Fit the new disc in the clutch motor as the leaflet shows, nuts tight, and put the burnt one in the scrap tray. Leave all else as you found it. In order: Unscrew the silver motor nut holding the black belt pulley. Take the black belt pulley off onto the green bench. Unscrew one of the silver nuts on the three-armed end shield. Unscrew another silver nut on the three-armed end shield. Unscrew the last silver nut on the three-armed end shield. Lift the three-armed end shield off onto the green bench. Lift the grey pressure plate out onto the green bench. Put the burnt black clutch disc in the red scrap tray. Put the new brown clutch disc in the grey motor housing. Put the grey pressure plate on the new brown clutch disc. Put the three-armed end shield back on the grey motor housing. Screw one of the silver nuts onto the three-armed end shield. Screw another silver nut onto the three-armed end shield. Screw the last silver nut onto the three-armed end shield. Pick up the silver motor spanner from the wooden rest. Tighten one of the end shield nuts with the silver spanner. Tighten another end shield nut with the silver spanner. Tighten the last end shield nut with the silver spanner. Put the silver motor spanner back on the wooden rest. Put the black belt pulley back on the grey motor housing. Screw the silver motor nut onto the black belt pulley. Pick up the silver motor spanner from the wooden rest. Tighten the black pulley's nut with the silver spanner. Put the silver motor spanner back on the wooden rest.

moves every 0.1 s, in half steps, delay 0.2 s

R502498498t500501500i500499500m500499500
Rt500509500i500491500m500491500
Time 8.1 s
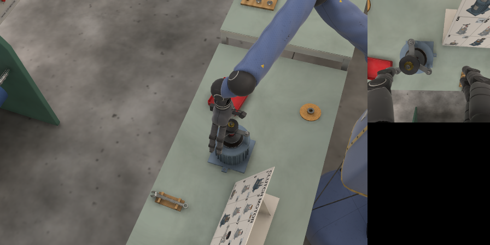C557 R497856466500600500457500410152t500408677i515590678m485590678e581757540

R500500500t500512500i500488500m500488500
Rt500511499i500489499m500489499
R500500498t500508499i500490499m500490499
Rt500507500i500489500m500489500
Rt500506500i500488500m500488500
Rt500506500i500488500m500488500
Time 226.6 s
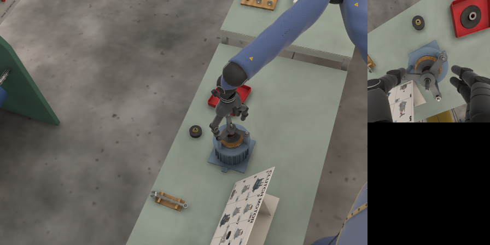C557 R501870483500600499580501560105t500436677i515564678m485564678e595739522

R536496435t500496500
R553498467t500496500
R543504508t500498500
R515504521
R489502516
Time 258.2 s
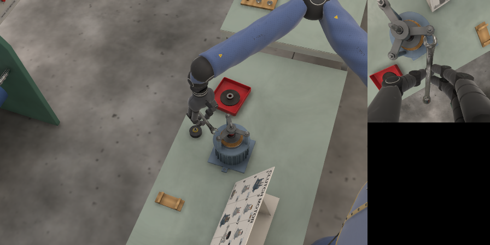C557 R477866490500600500416500446008t500484676i515515678m485514678e579753519

R504494523500430500500e505482493
R504498523500428500500e505484493
R505506519500438500500e503490494
R503514515502450500500
R503522509502470500500
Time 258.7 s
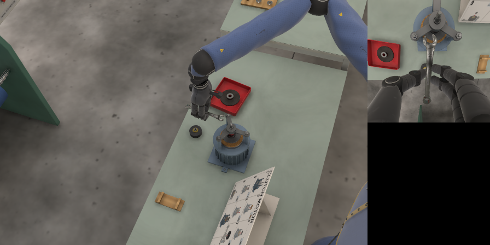C557 R478864496500600499460500409008t500484676i515515678m485514678e581746517

R502528502500486500500
R502522498
R500512498
R501504496
hold
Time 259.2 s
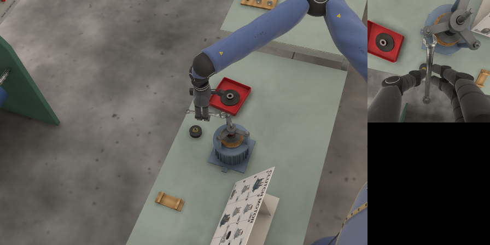C557 R478870498500600500479500402008t500484676i515515678m485514678e581747517

hold
hold
R504496499
R507498497
R506498499
R504500499
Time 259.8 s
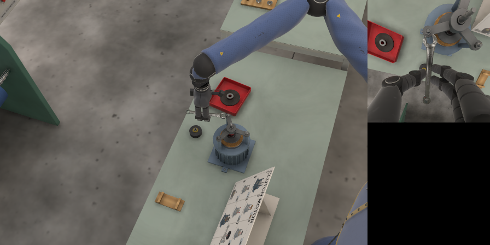C557 R479871498500600500478500402008t500484676i515515678m485514678e581747518

R503500496
R503498492
R503496496
R502496500
R502498498
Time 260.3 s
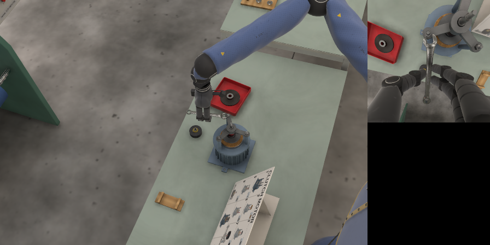C557 R480871498500600500479500402008t500484676i515515678m485514678e581748518

R503498494
hold
R502496500
R502496500
R503496496
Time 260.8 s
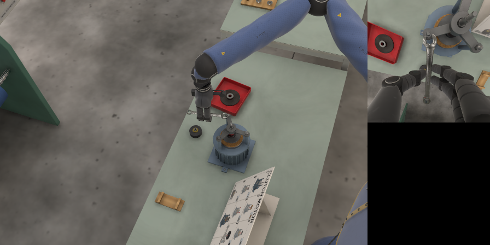C557 R480871498500600500479500402008t500484676i515515678m485514678e582748519

hold
hold
hold
R505496497
R507496497
R511496498
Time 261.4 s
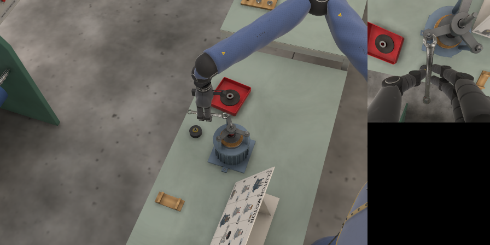C557 R480871498500600500478500402008t500484676i515515678m485514678e582748519

R512498500500502500500
R511498506500510500500
R510496512500522500500
R511496518500534500500e510510514
R512496522500542500500
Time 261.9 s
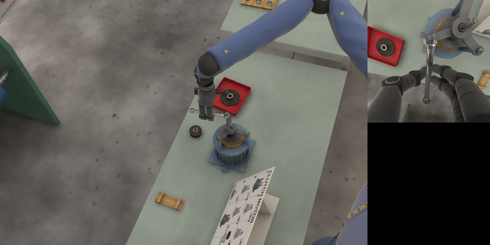C557 R483871500500600500473500404008t500484676i515515678m485514678e584748521

R516496525500544500500
R518498524502546500500
R519496522502546500500
R521496520500546498500e517514517
R523496518500546498500e517514517
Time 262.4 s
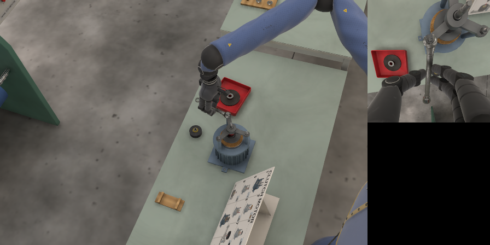C557 R487871507500600500437500422008t500484676i515515678m485514678e589751526

R523496516500546500500e521516520
R526498515500544500500e524516523
R528498513502544500500e523516520
R531496510502546498500e523516520
R531496508500546498500e523518520
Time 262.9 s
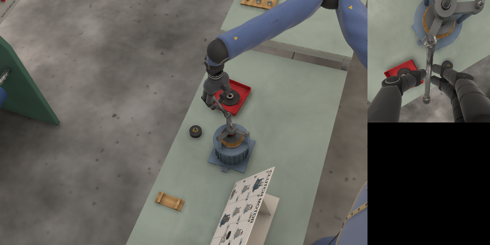C557 R493871512500600500410500455008t500484676i515515678m485514678e596754531

R530498505500544500500e525516519
R530498503500542500500e525512517
R524494500500534498500
R516494499500522498500
R509498497500510500500
